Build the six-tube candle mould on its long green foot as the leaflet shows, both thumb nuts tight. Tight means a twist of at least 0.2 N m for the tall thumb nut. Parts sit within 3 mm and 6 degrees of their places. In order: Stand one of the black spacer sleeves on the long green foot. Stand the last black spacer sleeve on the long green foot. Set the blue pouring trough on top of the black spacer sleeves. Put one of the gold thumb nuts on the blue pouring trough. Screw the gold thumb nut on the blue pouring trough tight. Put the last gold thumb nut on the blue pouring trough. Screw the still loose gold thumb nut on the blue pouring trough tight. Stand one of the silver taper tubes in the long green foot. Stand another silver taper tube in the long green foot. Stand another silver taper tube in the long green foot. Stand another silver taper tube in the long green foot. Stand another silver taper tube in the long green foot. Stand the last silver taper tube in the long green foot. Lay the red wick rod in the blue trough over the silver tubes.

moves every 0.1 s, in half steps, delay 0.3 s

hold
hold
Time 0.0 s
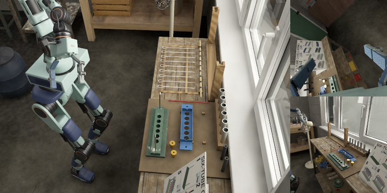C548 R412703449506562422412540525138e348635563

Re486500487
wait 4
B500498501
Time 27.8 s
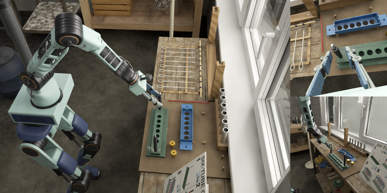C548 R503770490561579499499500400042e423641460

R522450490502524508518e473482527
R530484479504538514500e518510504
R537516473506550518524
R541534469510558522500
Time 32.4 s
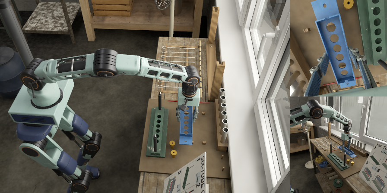C548 R534776464500600499401500511058e450675454

R432420489
R428428487
R422458487500500502500
R422490487
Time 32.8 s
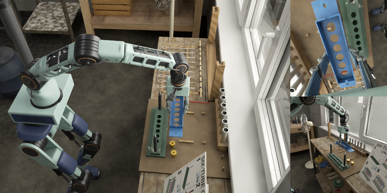C548 R521757462501600499401501512058e436655451

R444514491
R470524495
R490518498
R498506500
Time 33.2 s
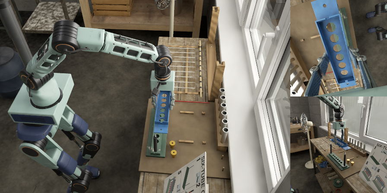C548 R504751459501600499401501512058e423644450

hold
hold
hold
R500502502
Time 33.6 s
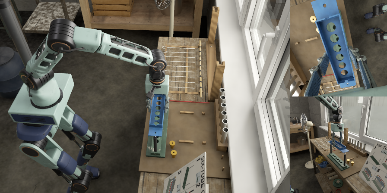C548 R502754459500600499401500511058e423645450

R498508502
R498510502
R498510500
R500510500
R500510500
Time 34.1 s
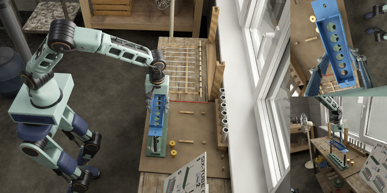C548 R502755459500600499401500511058e424645450

R500510500
R500510500
R500510500
R500510500
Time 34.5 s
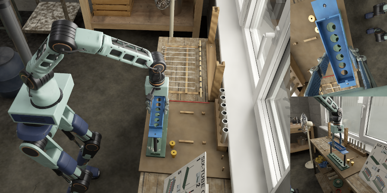C548 R502758459500600499401500511058e425646449

R500508500
R500506500
R500506500
hold
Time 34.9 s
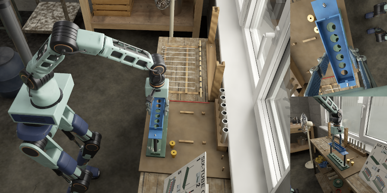C548 R502760459500600499401500511058e426647449

hold
R500502500500500500522
hold
hold
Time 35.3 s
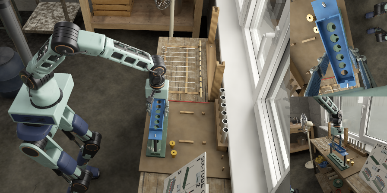C548 R502761459500600499401500511058e426647449

hold
hold
hold
hold
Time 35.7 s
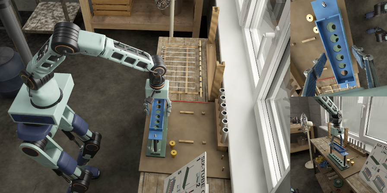C548 R502761459500600500401500511080e426647449

hold
R500478500
R500452498500498500492
R504430494500492500500
R510422488500482500479
R514432480500472500500
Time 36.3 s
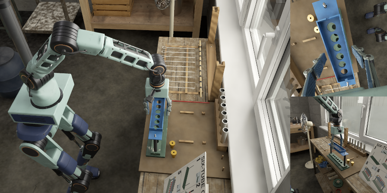C548 R502756459501600499401501511078e424645450

R515452474500468500483
R521464472500464502500e506516478
R521470472500464502495
R521474472500464500500
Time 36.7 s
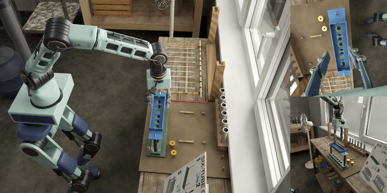C548 R505742455501600500400501492051e421643449

R520480474500464500500
R519494472500462500500
R521510472500462500500
R519542472500464500500
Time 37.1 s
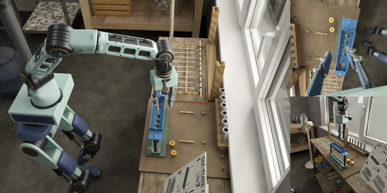C548 R509736449500600500406500465046e423647444

R521572474500466498500
R520592476498470498500
R516598478498472498500
R514600482500476500500
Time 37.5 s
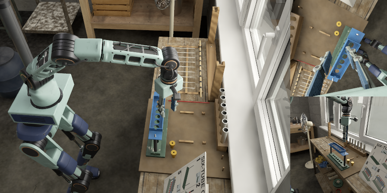C548 R514744443500600500420500440046e428654439

R512602484500478500500
R512596486500480498500
R508588488500484498500
R508564490500488498500
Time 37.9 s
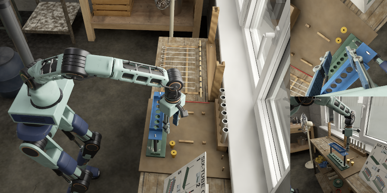C548 R517766438499600500433500426046e435665434

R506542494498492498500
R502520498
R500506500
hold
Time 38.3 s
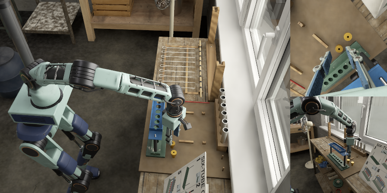C548 R518781436500600500440500420046e439674432

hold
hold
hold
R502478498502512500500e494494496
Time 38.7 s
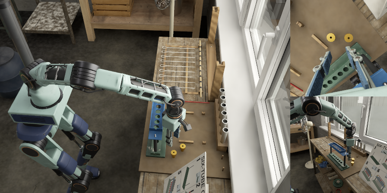C548 R518782436500600499441500420046e439674432

R502456498502524500500e490482502
R504432498500538500500e490470512
R508420500500552500500
R510420498500566502500
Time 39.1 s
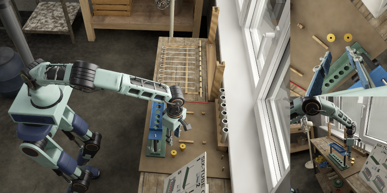C548 R519777435501600500434500425046e438672432

R508436496500574502500
R510468496500574502500
R510500496502576500500
R512534496502578500500
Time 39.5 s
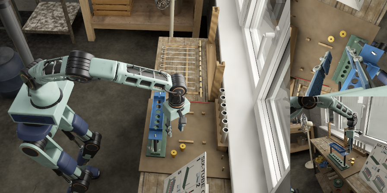C548 R520761435500600500407500464046e436665437

R510554496500576500500
R512562496500576500500
R510560496500576500500
R508556496500570500500
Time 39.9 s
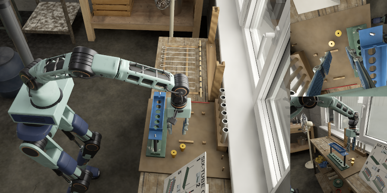C548 R523767434500600500402500522046e440667440

R508550496500562500500
R508538498500546500500
R506526498500532500500
R502512498500518500500
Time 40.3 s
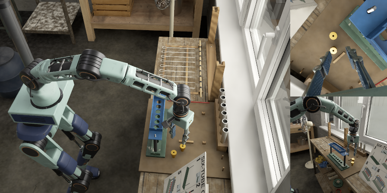C548 R525779433500600500427500568046e445673443

hold
hold
R508506498498494498500
R516514494498488498500
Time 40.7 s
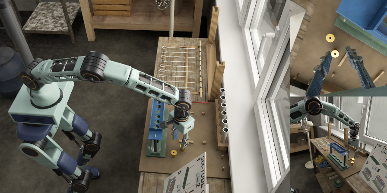C548 R525782433500600500439500579046e446675444

R520522492500488500500
R518530492500490500500
R512530496500492500500
R504524500
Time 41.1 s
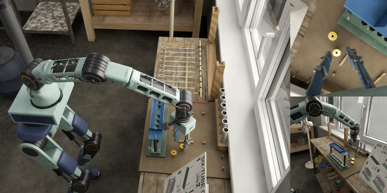C548 R528785432500600500434500575046e448679443

R500512500
hold
hold
R500500500500500500467
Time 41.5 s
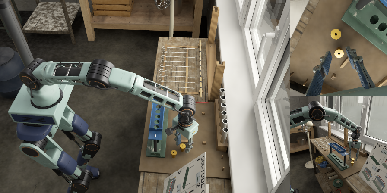C548 R530790431500600500431500572046e450684443

hold
hold
hold
hold
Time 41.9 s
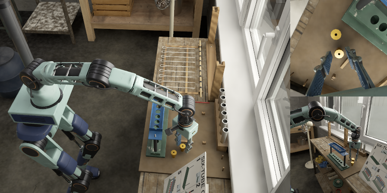C548 R530790431500600500431500572033e450684443

hold
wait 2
R500480500
R500456500
R496432504500498500500
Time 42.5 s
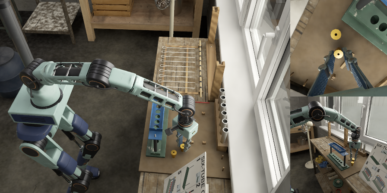C548 R530790431500600500431500572026e450684443

R492418514500492500500e480454502
R487414530500482500500e474444506
R481420544500474500500e472442513
R477426554500468502500e472444517
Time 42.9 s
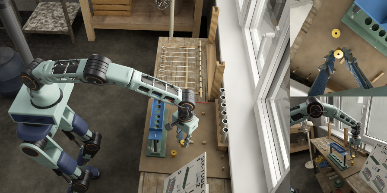C548 R529777433501600500429501570026e447676444

R475432556500466502500
R475440556500466502500
R475448558500466502500
R477454558500466502500
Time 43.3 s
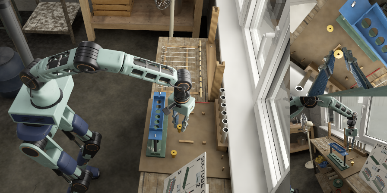C548 R524760444501600499415501552026e440663447

R475460556500466500500
R475466558502466500500
R475468558502466502500
R477474556500466502500
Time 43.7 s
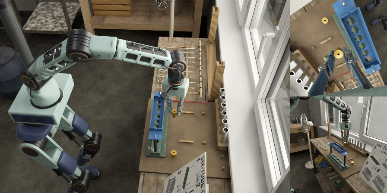C548 R519750456501600499404501529026e434654451

R475478558500464502500
R475484558500464500500
R475490556500466500500
R475498558500466502500
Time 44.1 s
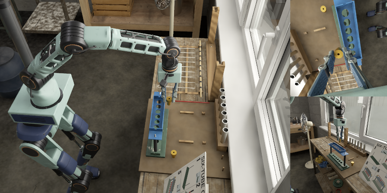C548 R514744469500600499400500502026e430649455

R477504556500466502500
R479510552502468502500
R481516544502474500500
R485520534500482500500
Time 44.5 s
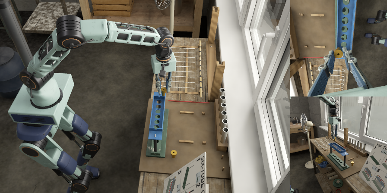C548 R508743482500600499403500476026e428646458

R492520520500488500500
R496514508
hold
hold
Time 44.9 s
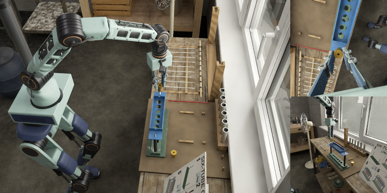C548 R505747490500600499408500461026e429646459

hold
hold
R502504502
R504508504
R504510502
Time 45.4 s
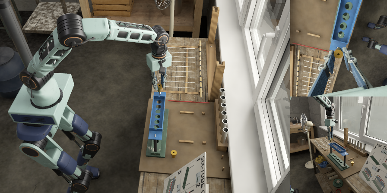C548 R505748490500600500408500461026e429646459

R502510500
R500510500
R500510500
R500512500
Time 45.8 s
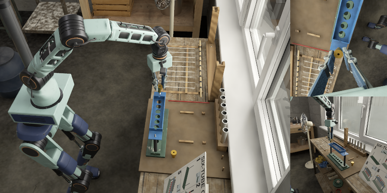C548 R506750490500600500408500461026e430647459

R500510500
R500508500
hold
R498504500
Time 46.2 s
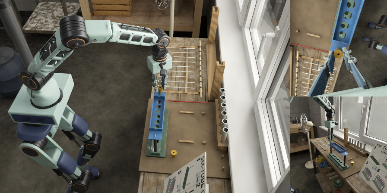C548 R506752490500600500408500461026e431648459

R500504500
R500500500
hold
hold
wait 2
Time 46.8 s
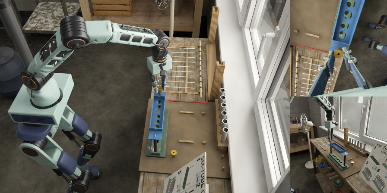C548 R506753490500600500408500461026e431648459

hold
R500500500500544500500
R500500500500588500500
R500500500500602500500
R500500500500604500500
R500500500500606500500
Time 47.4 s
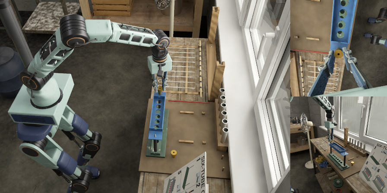C548 R506753490500600500400500493026e430647462

R500500500500604500500
R500500500500604500500
R500500500500606500500
R500500500500604500500
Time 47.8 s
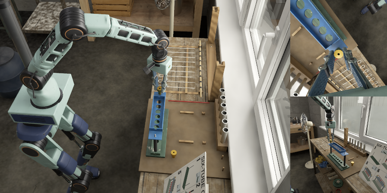C548 R506753490500600500424500566026e429644468

R500500500500604500500
R500500500500606500500
R500500500502604500500
R500500500502604500500
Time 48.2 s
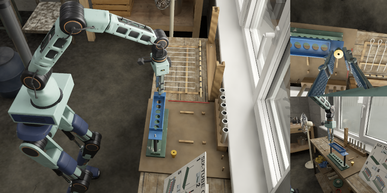C548 R506753490501600499495501600026e428643475

R500500500500606500500e498498518
R500500500500604500500
R500500500502606500500
R500500500502606500500
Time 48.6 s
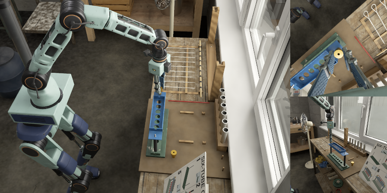C548 R506753490500600499568500574026e428642480

R500500500500604500500
R502500500500604500500
R502500500500606500500
R502500500500606500500
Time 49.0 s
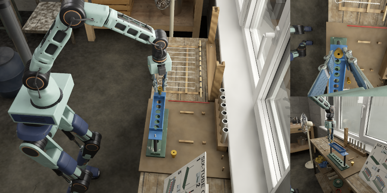C548 R505753490500600500600500493026e427642485

R502500500500604500500
R502500500500606500500
R502500500500598500515
R502500500500560500509
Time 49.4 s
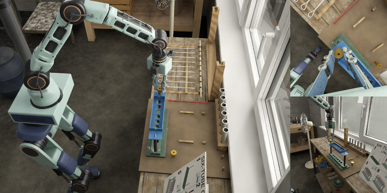C548 R505753490500600500571500430026e427643491

R500500500500520500500
hold
R500500500500492500500
R500502500500454500500
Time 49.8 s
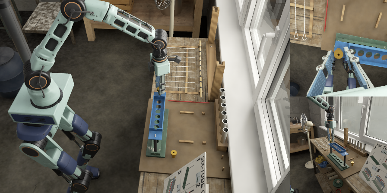C548 R506753490501600500531499405035e426643494

R500502500500412500500
R500500498500396500500
R500498500500392500500
R500500500498392500500
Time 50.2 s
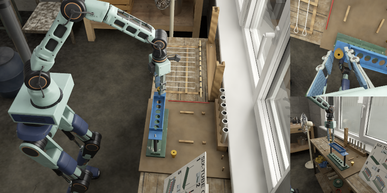C548 R506753490500600500561500421035e427643492

R500500500498392500500
R500500500500394500500
R500500500500392500500
R500500500500392500500e501500466
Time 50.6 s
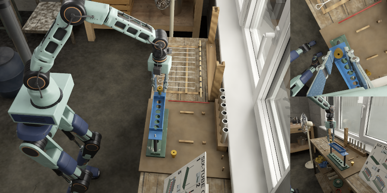C548 R506753490500600499600500491035e427643487

R500500500500392500500
R500500498500392500500
R500500500500392500500
R500500500500392500500
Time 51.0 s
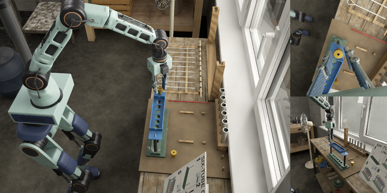C548 R506753490500600499574500567035e428643480

R500500500500392500500
R500500500500392500500
R500500500500392500500
R500500500500392500500
